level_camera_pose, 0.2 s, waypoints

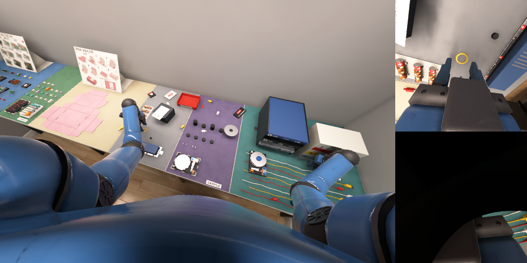R 699 793 244, 9 99 13, 85 0 -53, 26. L -391 783 526, 0 100 0, -19 0 -98, 46. Base. Camera 821, 0 85 53, 100 0 0
R675698311509599513585500447026 L402696381500600500481500402046 B500500500

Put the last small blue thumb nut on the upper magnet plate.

R675699312512598517585499447026
